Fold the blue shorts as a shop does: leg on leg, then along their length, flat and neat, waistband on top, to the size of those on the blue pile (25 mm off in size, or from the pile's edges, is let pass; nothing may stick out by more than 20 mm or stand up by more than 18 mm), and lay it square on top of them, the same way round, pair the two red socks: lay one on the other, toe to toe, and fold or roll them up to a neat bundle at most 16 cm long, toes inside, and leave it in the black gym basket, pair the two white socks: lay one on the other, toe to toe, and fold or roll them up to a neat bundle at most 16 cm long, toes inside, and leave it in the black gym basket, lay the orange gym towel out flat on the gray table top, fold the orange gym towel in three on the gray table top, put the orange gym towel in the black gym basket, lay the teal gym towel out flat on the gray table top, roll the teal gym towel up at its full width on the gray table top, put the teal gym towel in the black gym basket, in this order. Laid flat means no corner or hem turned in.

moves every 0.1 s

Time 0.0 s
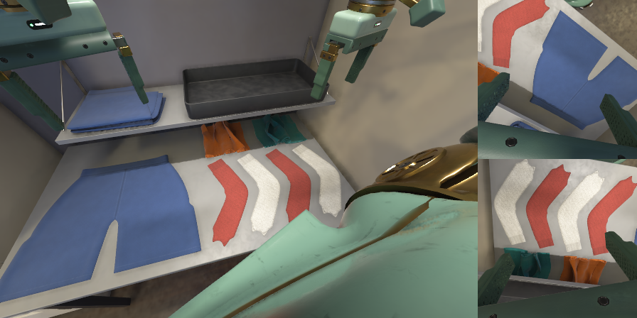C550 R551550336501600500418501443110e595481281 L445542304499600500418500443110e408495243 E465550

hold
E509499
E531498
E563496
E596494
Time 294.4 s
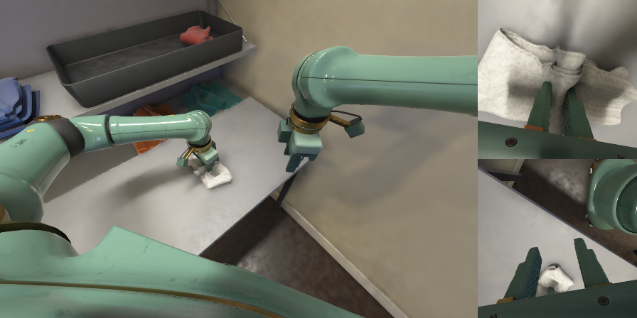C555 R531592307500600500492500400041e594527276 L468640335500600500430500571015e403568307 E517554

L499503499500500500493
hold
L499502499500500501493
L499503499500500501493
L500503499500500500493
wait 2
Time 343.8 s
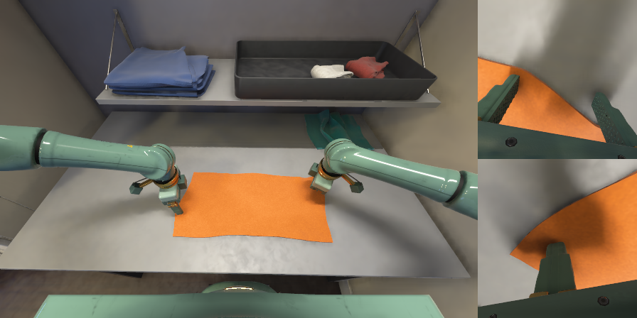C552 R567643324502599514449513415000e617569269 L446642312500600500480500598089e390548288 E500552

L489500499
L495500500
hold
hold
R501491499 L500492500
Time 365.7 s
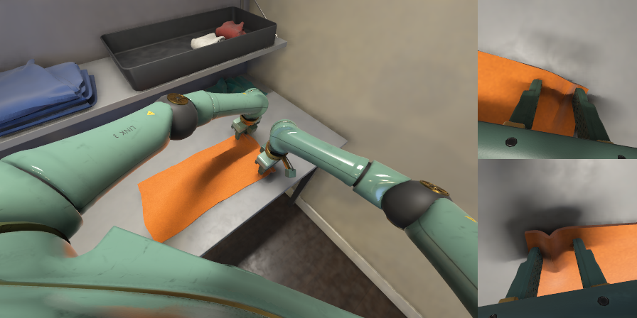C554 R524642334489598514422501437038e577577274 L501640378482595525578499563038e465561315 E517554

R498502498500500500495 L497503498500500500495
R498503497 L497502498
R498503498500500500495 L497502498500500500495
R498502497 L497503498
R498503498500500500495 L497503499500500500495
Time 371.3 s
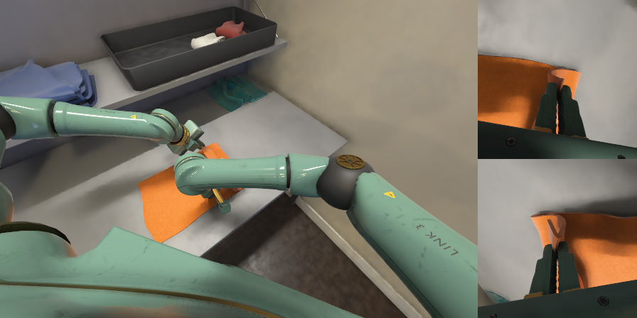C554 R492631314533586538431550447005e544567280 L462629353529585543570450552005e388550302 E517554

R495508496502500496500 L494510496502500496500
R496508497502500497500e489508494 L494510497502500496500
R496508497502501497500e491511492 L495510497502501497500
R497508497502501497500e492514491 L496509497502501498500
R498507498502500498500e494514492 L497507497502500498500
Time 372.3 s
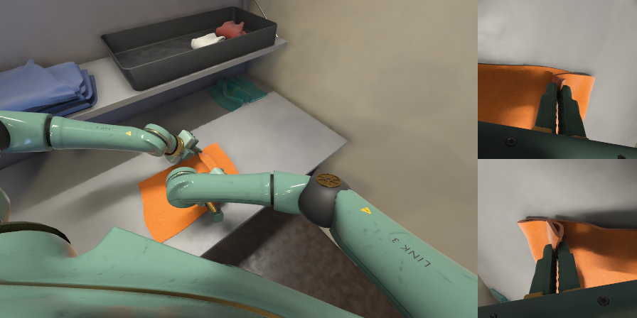C554 R490636312539583541434556450010e537574275 L459635351534582546567445549006e385553297 E517554

R504495503497499504519 L505494503498500504519
R504495503497499505500 L506494503497499505500
R504496503496500506505 L505496502496499506506
R503497502495499506500 L503498502495500507500
R502498502495499507506 L502499502494499507505
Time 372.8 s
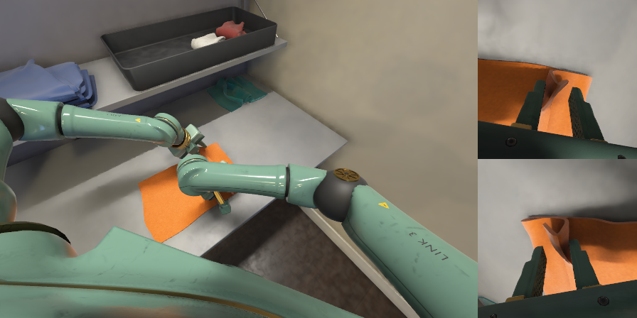C554 R491634314529589535430544445035e544574277 L462633353524588540572456554035e389552303 E517554

R501499501494500508500 L502499501494499507500
R502500501494500508506 L502499500494499508506
R501500500494499508500 L501499501493499509500
R501500500493499509504 L501499501493499509504
R501500501493500509500 L501500500493499509500
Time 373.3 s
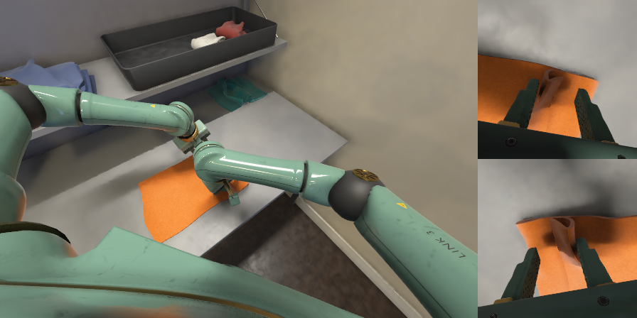C554 R492634314514596523424525440045e551575278 L462633353509595529576475560045e397549309 E517554

R501500501494500508504 L501500501494499509504
R501500500494499508500 L501500501494499508500
R501501500494499509503 L501500500494499508503e519494511
R501501500494499508500 L501501500494499508500
R501501500494500507500 L501501501494499507500
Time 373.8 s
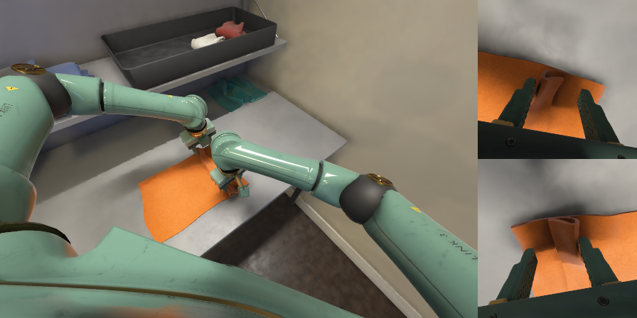C554 R492635315498599512423506437052e557577277 L463634354494598517578494563052e407547315 E517554

R501501500495500507500 L500501500495500507500
R500501500496500506504 L500500500496500506504
R500500500496500505500 L501500500496499505500
R501500500496499504500 L500500500497499504500
R501500500498499503500 L500500500498500503500
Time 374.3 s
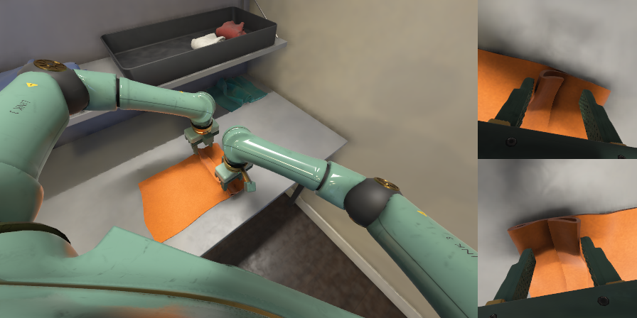C554 R493635315489599504423494436056e560578276 L463634354484598510577506564056e414547318 E517554

R500500500
hold
hold
R499501498 L499500498
R498502497 L498502497
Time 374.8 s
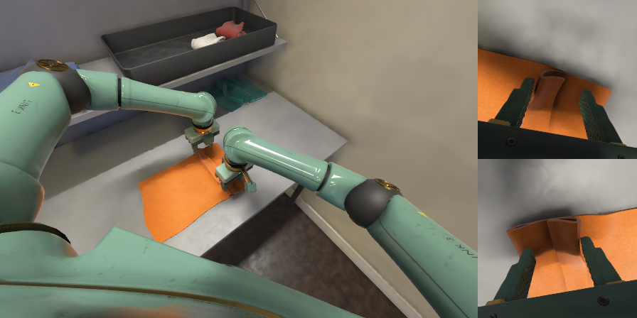C554 R492636315488599504423493436056e561579275 L463634354484598509577507563056e415547318 E517554

R498502496 L498503496
R498503496500501500500 L498503496
R498504496 L498503496501500499500
R498503496 L498503495
R497503495 L497503495
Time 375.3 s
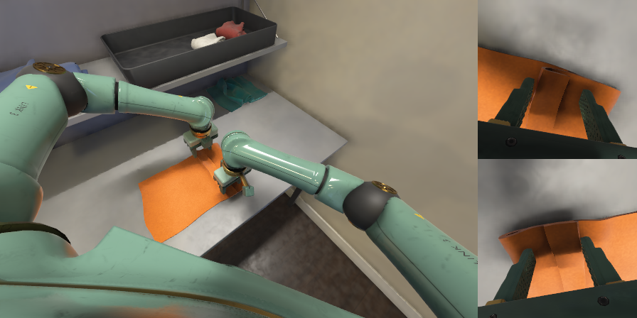C554 R491637313488599504423493437056e560580275 L462636352484598510577506563056e413548318 E517554

R497504495 L497504495
R497505496 L496504496
R496504496 L495503496
R494502496 L494502496
R493501495 L494501495
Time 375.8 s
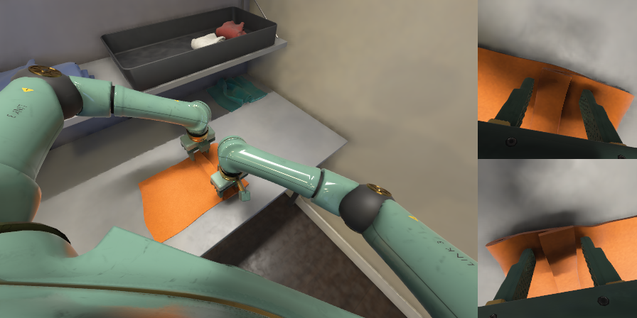C554 R489640311488599504423493437056e559581274 L459638349484598510577506564056e411549316 E517554

R493500494 L494500495
R493499494 L493499495
R493500495 L493499494
R493500494 L492499494
R492500494 L492499494
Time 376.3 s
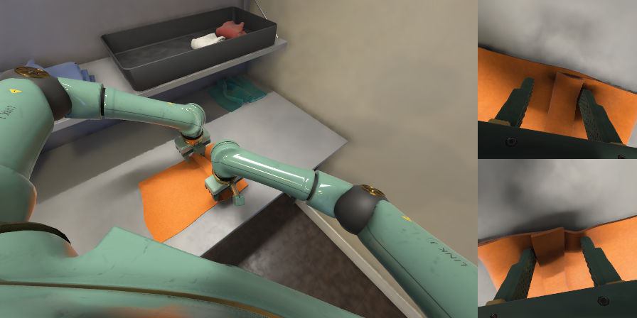C554 R485640307488599504423493437056e556582274 L455638347485598510577506563056e407548315 E517554

R492499494 L492499494
R492499494 L492500494
R492499494 L493500494
R493500494 L492500494
R493500494 L492499494
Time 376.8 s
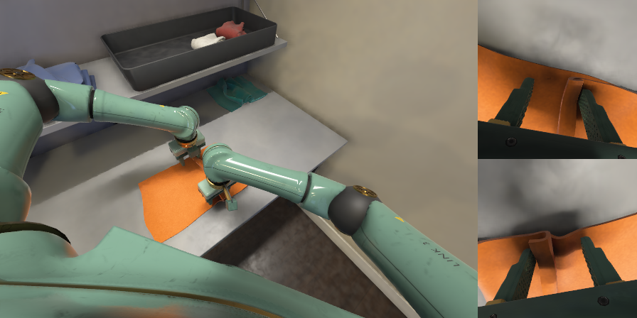C554 R480640304488599504423493437056e553582273 L451638343485598510577506564056e402548312 E517554

R493499494 L493499494
R493499495 L493499495
R493500495 L493500495
R493500495 L493500495
R493499494 L494499494
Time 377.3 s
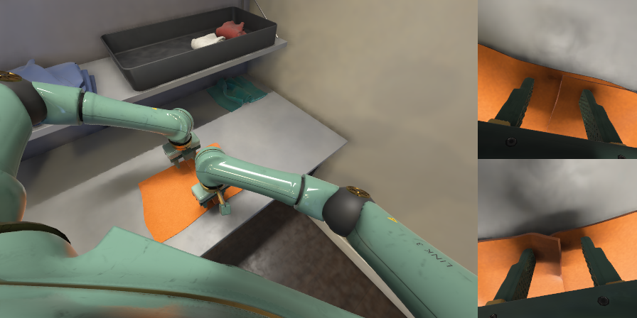C554 R476640302488599504423493437056e550582273 L447638341485598510577506564056e398548310 E517554

R494499494 L494499495
R494500495 L494499496
R494500496 L495499495
R495499496 L495499496
R495499496 L495500496
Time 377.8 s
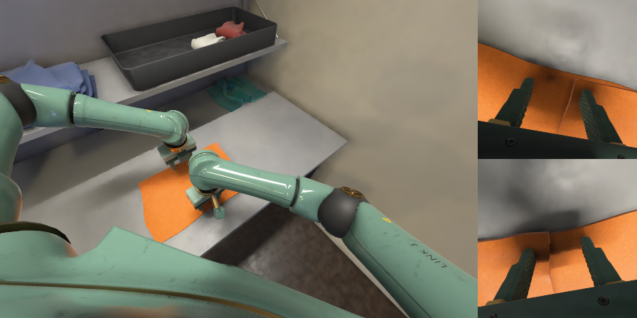C554 R473639299488599504423493437056e548582273 L444638339484598510577506564056e395547308 E517554

R495499496 L495500496
R496499496 L496499496
R497500497 L497499497
R497500497 L497499498
L498500498
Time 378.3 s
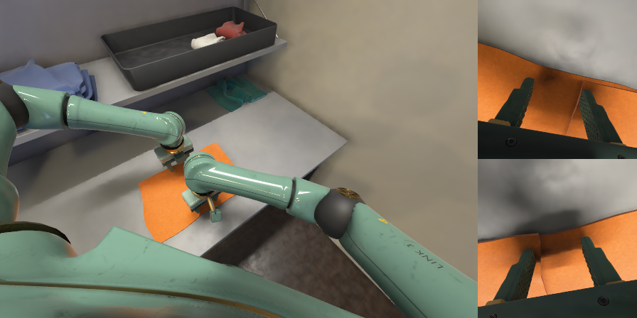C554 R471639298488599504423493437056e546583272 L442638337484598510577506564056e393547307 E517554

hold
hold
hold
R500492500 L500493500
R499486499501500499500 L500487500
R497484497503500498500 L500485500503500500500
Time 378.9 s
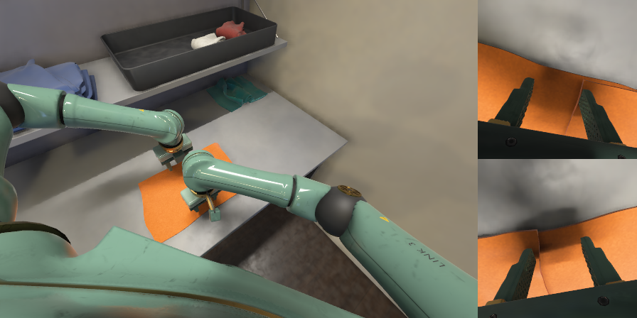C554 R471636298488599505423494437056e546581273 L442635337485598510577506564056e392546306 E517554

R493485495504500498500 L499486500505500500500
R489489493504500498500 L498489500506501499500
R487493491504500498500 L498492500506501499500
R491496494 L498495500
R497498498501500499500
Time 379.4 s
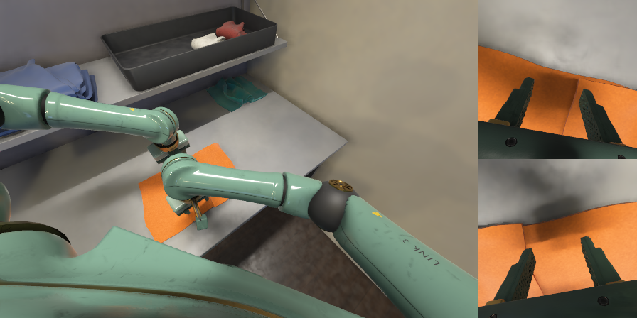C554 R466631295492599511422501437056e542578274 L441630337486597519578499563056e389544303 E517554

hold
hold
B499500499
B495503499
B488509499
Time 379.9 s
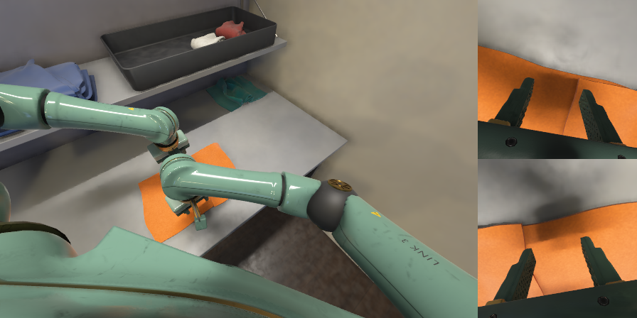C555 R466631294492599511422501437056e540578274 L441630337485597519578499563056e388544303 E517554

B481515499
B474519498
B470521498
B470522498
B471521497
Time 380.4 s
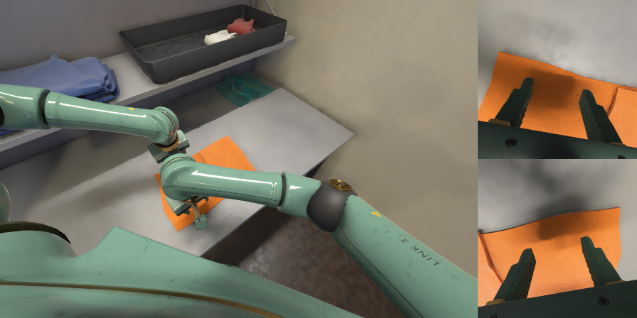C554 R466631295492599512422501437056e541578275 L441630337486597519578499563056e388544303 E517554

B475518498
B481514499
B489508499
hold
hold
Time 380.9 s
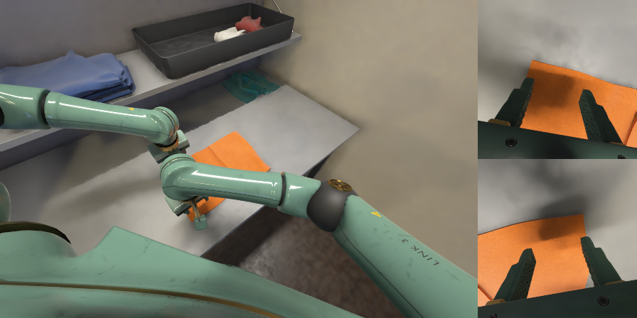C554 R466631295492599512422501437056e541578275 L441630337486597519578499563056e389544303 E517554

hold
hold
hold
hold
hold
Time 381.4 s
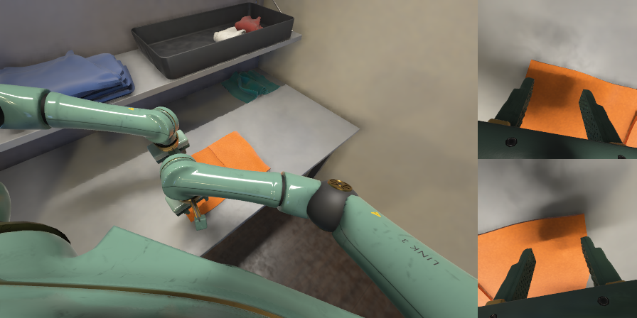C554 R466631295492599511422501437056e541578274 L441630337486597519578499563056e388544303 E517554

R499507499 L498507500
R499515499 L497514500500499500500
R498518499500499501500 L497516500
R499516499 L497515501
R500509499 L498509500
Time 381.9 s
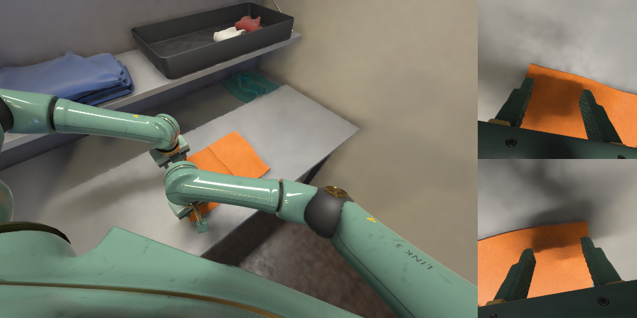C554 R465638294492599511423501436056e540581272 L439637338485597519577499564056e389547303 E517554

hold
hold
L500499500
R500500500 L500500500
R500503500 L500503500
R500506500 L500506500
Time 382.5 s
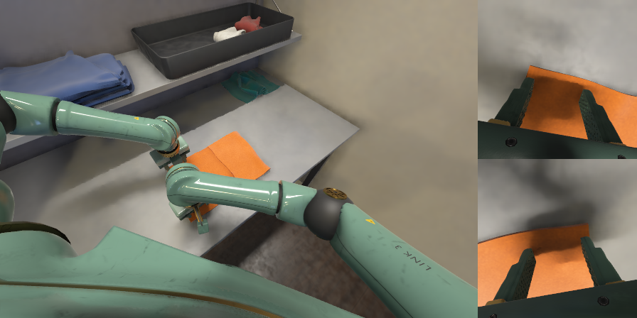C554 R465640294491599511423501436056e540582272 L439638338485597519577499564056e390548304 E517554

R500508500 L500507500
R500508499 L500507499
R500505499 L500506499
R500504499499500500497 L500504499500500500497
R500503499
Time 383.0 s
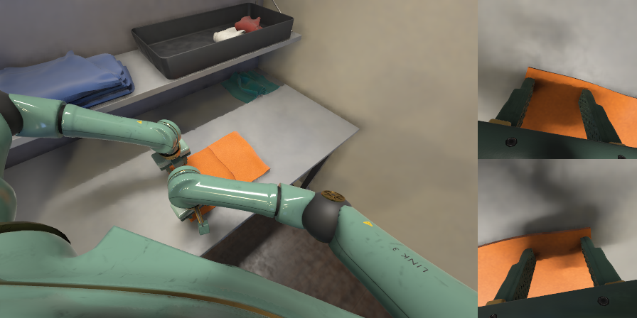C554 R465642295491599511423501436053e540583271 L439641338485597519577499564053e390549304 E517554

R500502500500500500494 L500503500500499500494
R501502500 L501502500
R502502501500500500495 L502502501500500500495
R503502502 L502502501
R503502502500500500495 L502502501500500499495
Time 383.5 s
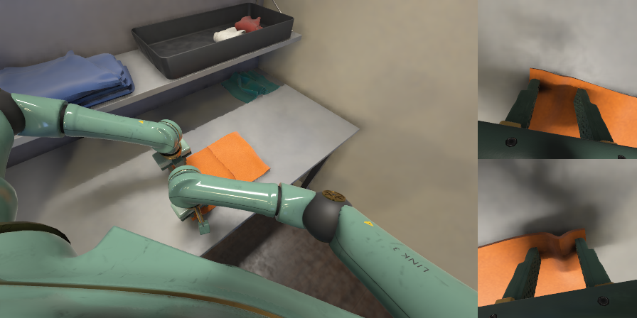C554 R466642295491599511423501436043e540583271 L440641338485597519577500564043e391549305 E517554

R503502502 L502502502
R503503502500500500495 L502502502500500500495
R503502502 L503502502
R503502502499500500495 L502502502500500500495
R503503503 L502502502
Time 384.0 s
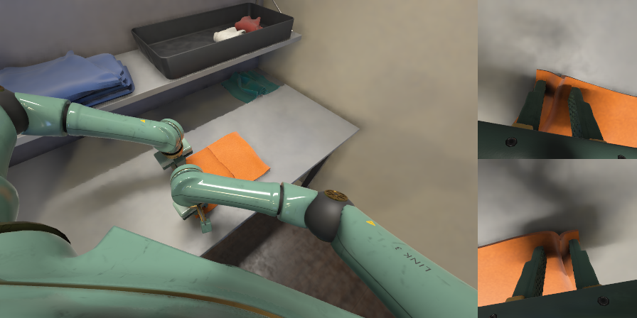C554 R467642295491599511424500436028e541583271 L441641339485597519577499564028e392549306 E517554

R503503502500500500495 L502501502500500500495
R503502502 L502502502
R503503502500501500495 L502502502500500500495
R504503502 L502502502
R504502502500500499495 L502502502500500500495
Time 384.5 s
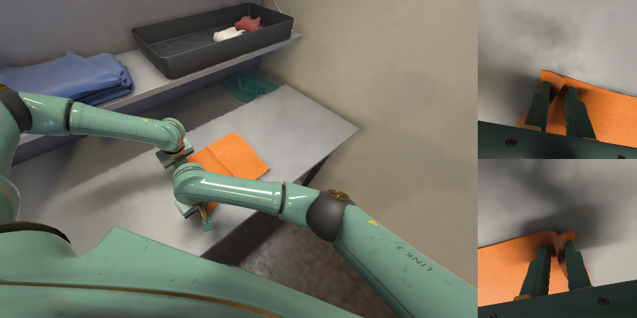C554 R468642296491599511423500436019e542583272 L442641340485597519577500564018e393550306 E517554

L502502502
R503503502500500500494 L502502501500500499494
R503503503 L502502502
R504502503500500500496 L502502502500500500497
L502502502
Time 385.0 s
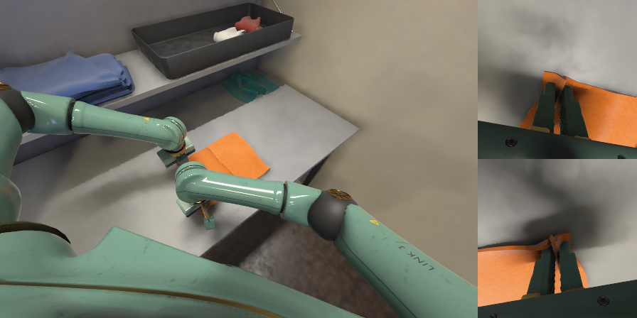C554 R469642297491599511423500436008e543583272 L443641341485597519577499564008e394550307 E517554

R503503502 L502502501
R504503502 L502502501
L502502502
R503503502
hold
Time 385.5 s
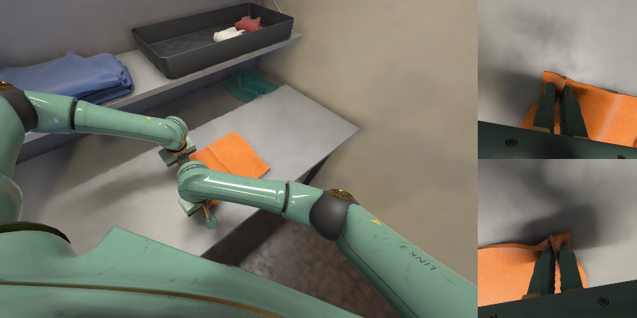C554 R469642298491599511423500436008e544583272 L443641341485597519577499564008e395550307 E517554

L501502500
R502502501
hold
hold
L500503500
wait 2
R502499502 L501499500
R503495502 L502495501
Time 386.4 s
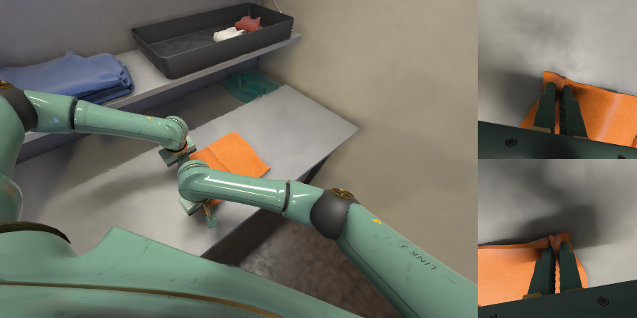C554 R470641298491599511423500436006e544583272 L444640341485597519577499564007e395550307 E517554

R503491502 L502492502
R503488502500500499500 L502490502
R503488502 L503489502
R504488502 L504488503
R505488503499500501500 L505488503500499501500
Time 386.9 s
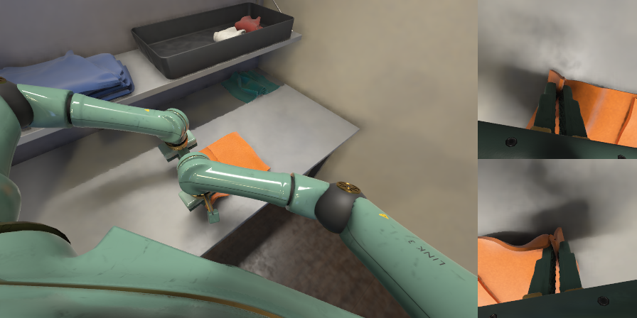C554 R472635299492599511423501436006e546580274 L445635343485597519577499564006e395547307 E517554

R505487504 L506488503499499501500
R507486505499500501500 L506487504498500502500
R508486506498500502500 L507487505498500502500
R509486507498500502500 L509487506499500502500
R509487507498499502500 L509488507499499502500
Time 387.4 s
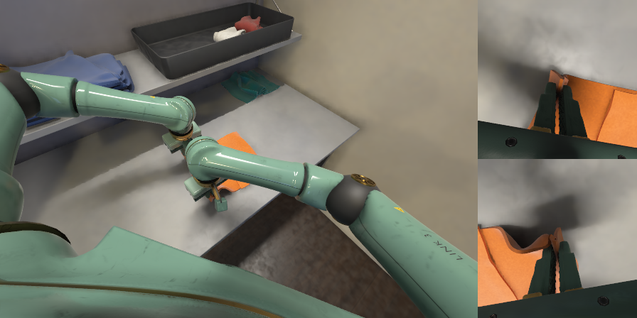C554 R476628303488599508423496436006e550577276 L450628345482597517576503564006e398544310 E517554

R511488507498500502500 L510489507498499503500
R511490508498500502500 L511490508498500503500
R513491510498500503500 L512492508498500503500
R514492510498500503500 L513493508498499503500
R514492510498499503500 L514493509498499503500
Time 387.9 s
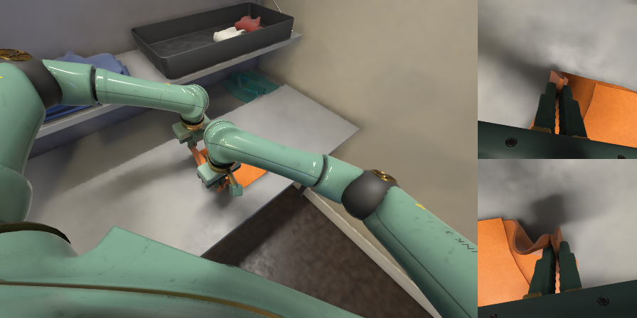C554 R483623308483599504424490436006e557575278 L456623350476596512575510565006e407542315 E517554

R515493510498499503500 L514493510498500503500
R516494512498500503500 L515494511498500502500
R516495512498500503500 L515496511498500502500
R516497512497500502500 L515498510498500503500
R516499511497500502500 L514500510498499503500
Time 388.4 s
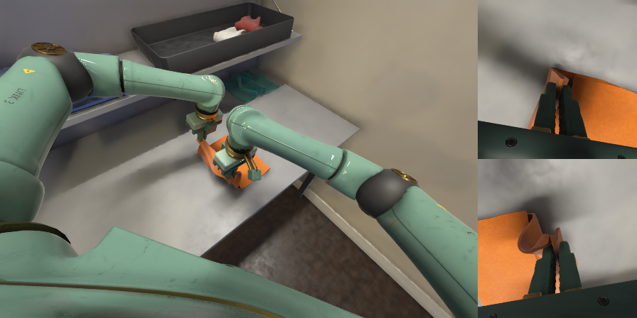C554 R492620315478598500425483436006e564574278 L464621356472596508574517565006e419541320 E517554

R515502511498500503500 L514502510498499503500
R515504511498500503500 L514503510498500503500
R515506511498500502500 L514504510499500503500
R514507510498499502500 L514505510499500502500
R513507509497500502500 L513506509498500502500
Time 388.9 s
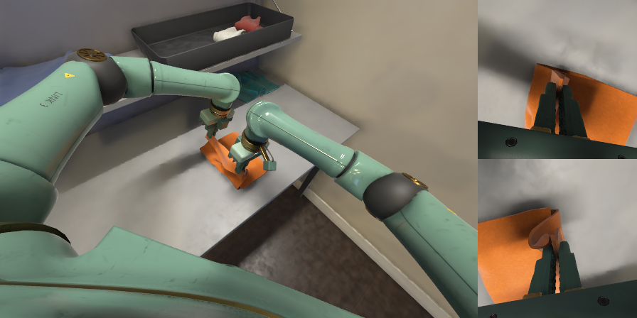C554 R500623321474596495426477436006e568575277 L472623362467594504573523565006e433545322 E517554

R513508508497500502500 L511507509498499502500
R511508508498500502500 L510507508499499502500
R509508507498500502500 L509507506499500503500
R508509506498500502500 L508507506
R508509505499500502500 L507508505499500502500
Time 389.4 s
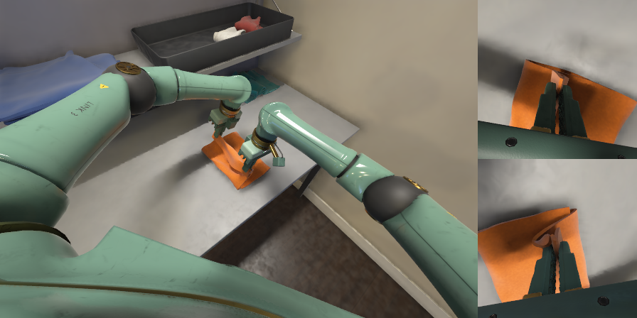C554 R505628325470595491427471438006e569576276 L477628366463593501571528565006e445550322 E517554

R507510504499500502500 L507509505499500502500
R506510503498499501500 L506509504499500502500
R505510503498499501500 L505509503
R504510503499500501500 L504509502500500501500
R504509503499500501500 L504508502500500501500
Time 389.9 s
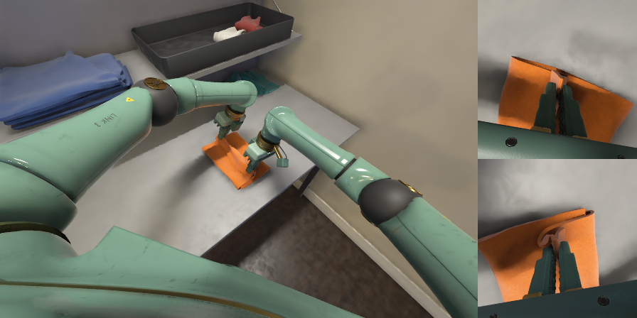C554 R508634327468594488429468438006e568578275 L480633368460592499570532564006e456556319 E517554

R504507502499500501500 L504507502499500501500
R502504501 L502504501
hold
R499500499
hold
